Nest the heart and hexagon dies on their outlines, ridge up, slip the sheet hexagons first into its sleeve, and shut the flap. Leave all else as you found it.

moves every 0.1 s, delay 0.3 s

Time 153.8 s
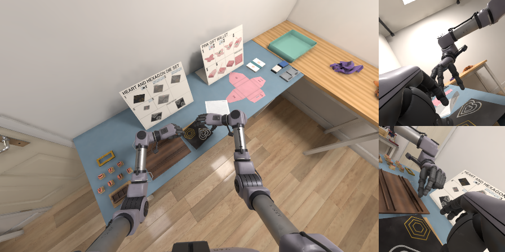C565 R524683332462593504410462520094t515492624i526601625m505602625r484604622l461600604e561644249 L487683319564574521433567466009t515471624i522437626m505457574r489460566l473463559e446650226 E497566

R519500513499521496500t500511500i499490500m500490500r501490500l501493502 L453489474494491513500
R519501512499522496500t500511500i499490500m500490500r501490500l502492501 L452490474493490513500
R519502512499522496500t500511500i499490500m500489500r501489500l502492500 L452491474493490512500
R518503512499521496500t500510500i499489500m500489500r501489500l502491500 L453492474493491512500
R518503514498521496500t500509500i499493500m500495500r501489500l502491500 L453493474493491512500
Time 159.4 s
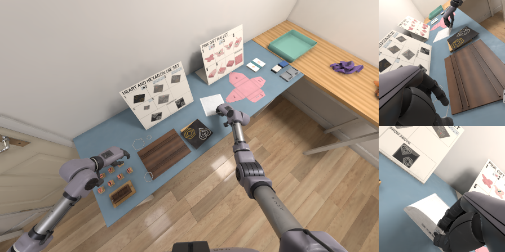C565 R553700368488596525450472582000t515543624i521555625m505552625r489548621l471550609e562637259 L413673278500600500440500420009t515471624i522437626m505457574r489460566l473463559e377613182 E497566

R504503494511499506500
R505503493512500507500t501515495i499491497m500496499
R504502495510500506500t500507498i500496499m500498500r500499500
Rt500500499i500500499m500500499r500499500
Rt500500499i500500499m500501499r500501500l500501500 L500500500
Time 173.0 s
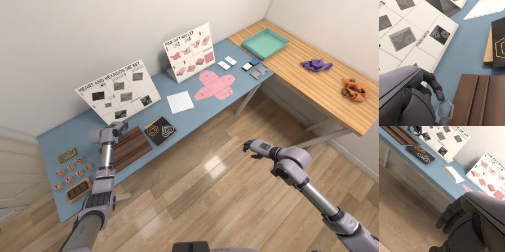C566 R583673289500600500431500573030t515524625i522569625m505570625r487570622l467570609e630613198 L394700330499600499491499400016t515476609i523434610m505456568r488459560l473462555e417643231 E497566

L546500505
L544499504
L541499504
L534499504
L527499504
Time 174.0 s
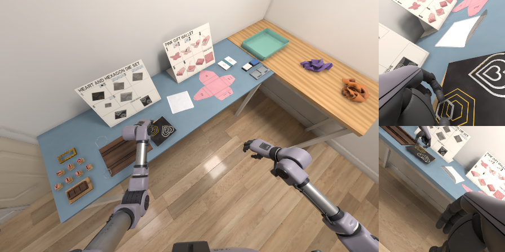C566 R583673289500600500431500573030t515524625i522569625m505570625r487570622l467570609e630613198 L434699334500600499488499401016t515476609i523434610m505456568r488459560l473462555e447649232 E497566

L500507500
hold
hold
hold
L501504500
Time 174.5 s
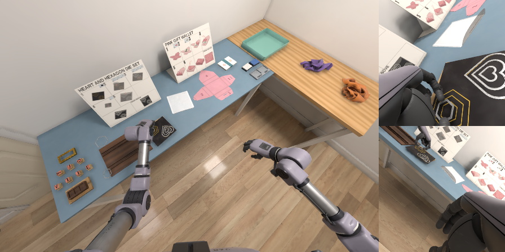C566 R583673289500600500431500573030t515524625i522569625m505570625r487570622l467570609e630613198 L436702334500600499488499401016t515476609i523434610m505456568r488459560l473462555e448648233 E497566

L501507500
L501508500
L500506501
L500504501
hold
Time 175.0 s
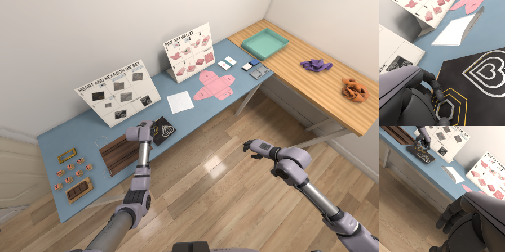C566 R583673289500600500431500573030t515524625i522569625m505570625r487570622l467570609e630613198 L436704334500600499488499401016t515476609i523434610m505456568r488459560l473462555e448648233 E497566

hold
hold
L500502498
L500501498i500503499
L500501498t500499500i500501500
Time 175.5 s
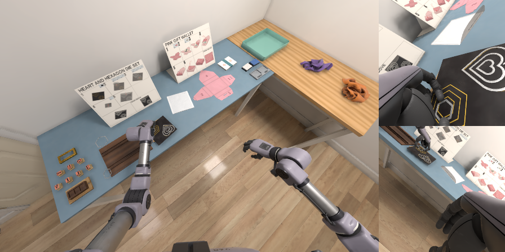C566 R583673289500600500431500573030t515524625i522569625m505570625r487570622l467570609e630613198 L436705335500600499488499401016t515476608i523434609m505456568r488459560l473462555e448648233 E497566

Lt500501500i500499500
hold
Lt500502500i500498500
hold
Lt500503500i500497500
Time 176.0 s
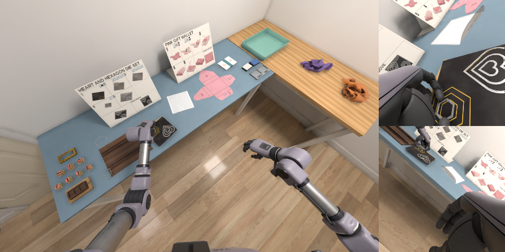C566 R583673289500600500431500573030t515524625i522569625m505570625r487570622l467570609e631613198 L436705335500600499488499401016t515476608i523434609m505456568r488459560l473462555e448648233 E497566

Li500497500
L500500500i500497501
L500498500
L500495500i500498501
L500485500t500499500m500500501r500500501l500500501
L500474500m500500503r500501503l500501502
L500463501m500500504r500501504l500501503
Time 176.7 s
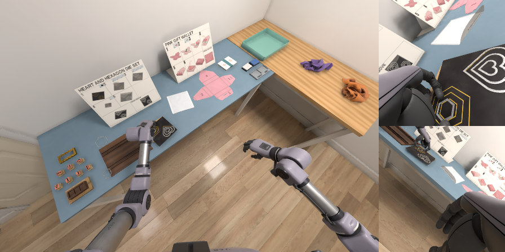C566 R583673289500600500431500573030t515524625i522569625m505570625r487570622l467570609e630613198 L436704334500600499488499401021t515479608i523430610m505456568r488459560l473462555e448648233 E497566

L500461501m500500504r500501504l500500503
L500473501l500500502
L500490500m500500502
Ll500500501
hold
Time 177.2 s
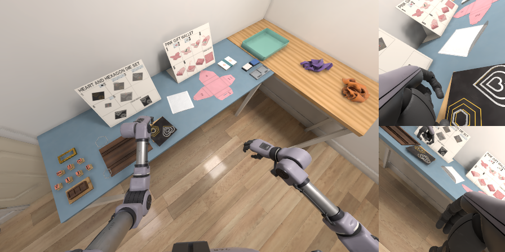C566 R583673289500600500431500573030t515524625i522569625m505570625r487570622l467570609e631613198 L436689335500600500488500401021t515478608i523429610m505456573r489460565l473462558e449648233 E497566

B501501500
B506507500
B514517500
B520524500
B519522501
B511513500
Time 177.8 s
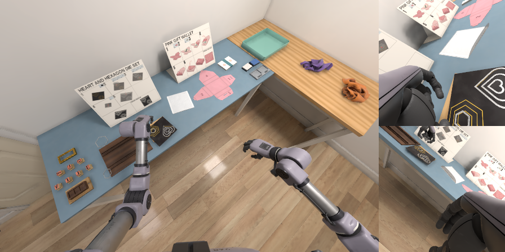C566 R583673289500600500431500573030t515524625i522569625m505570625r487570622l467570609e630613198 L436688335500600499488499401021t515478608i523429610m505456574r489460566l473462560e448648234 E497566

hold
hold
hold
hold
hold
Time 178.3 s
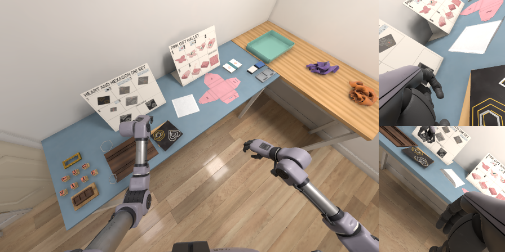C566 R579670285500600500431500573030t515524625i522569625m505570625r487570622l467570609e626610193 L431685330500600499488499401021t515478608i523429610m505456574r489460566l473462560e444645229 E497566

hold
Lt500500501i500499501
Lt500504507i500493509
Lt500516514i502481515
Lt500528514i502476513
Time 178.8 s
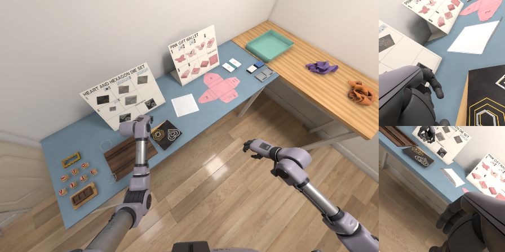C566 R579670285500600500431500573030t515524625i522569625m505570625r487570622l467570609e626610193 L431685330500600499488499401021t515478608i523429610m505456574r489460566l473462560e444645229 E497566

Lt500528507i502476504
hold
hold
hold
hold
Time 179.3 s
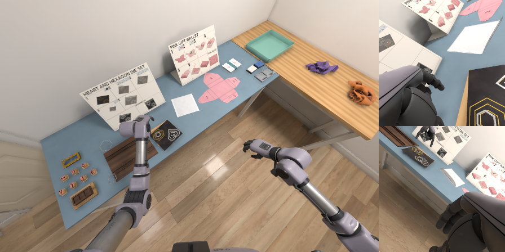C566 R578670285500600500431500573030t515524625i522569625m505570625r487570622l467570609e626610193 L431685330500600499488499401066t515508624i526398625m505456574r489460566l473462560e444645229 E497566

L503500498501509500500t500496501i500503501
L507499496503518499500t500492501i499508501
L508500495504523498500t500490501i499511501
L508501495503523498500t500489500i499511500
L508502496503523498500t500489500i499510500
L508501496503523497500t500489500i499510500
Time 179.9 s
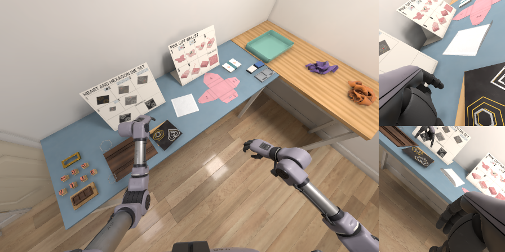C566 R578670285500600500431500573030t515524625i522569625m505570625r487570622l467570609e626610193 L432685329500600501476501403065t515508624i525399625m505456574r489460566l473462560e442645228 E497566

L508502495503523497500t500490500i499511500
L507502496503523497500t500489500i499511500
L508503496502523496500t500489500i499511500
L507502496502523496500t500491500i499511500
L507502496501523496500t500493500i499511500
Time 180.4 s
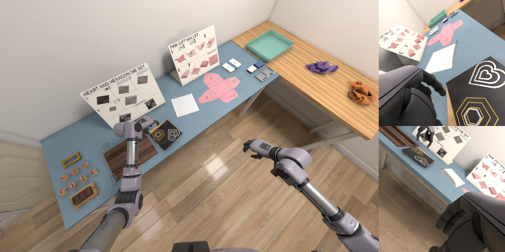C566 R578670285500600500431500573030t515524625i522569625m505570625r487570622l467570609e626610193 L437685327505600506439508421039t515490624i524417626m505456574r489460566l473462560e435645229 E497566

L507502496501522496500t500492500i500505500
L508503497501522496500t500492500i500505500
L508503496501522496500t500498499i500505499
L508503497500523496500t500501500i500501500
L507503497500523496500t500498500i500501500
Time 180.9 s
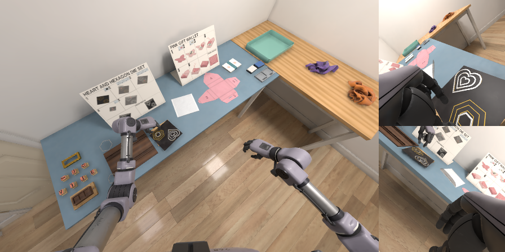C566 R578670285500600500431500573030t515524625i522569625m505570625r487570622l467570609e626610193 L441687325513599506413514453017t515477625i522434626m505456574r489460566l473462560e429641235 E497566

L508503497500522496500t500496499i500503499m500500499l500500499
L508503497500521497500t500499500i500501500m500501500l500501500
L507504497499518497500t500499500m500500501
L505505498499516498500t500496499i500503499m500500499l500500499
L502507498499509499500t500500501i500499500m500499500l500499500
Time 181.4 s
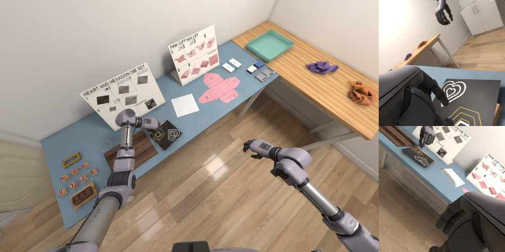C566 R578670285500600500431500573030t515524625i522569625m505570625r487570622l467570609e626610193 L445688323521598500403521491010t515472624i522438625m505456574r489460566l473462559e429634247 E497566

L501509499t500501501
L501509499l500500501
L500507500500500500500
L500504501
hold
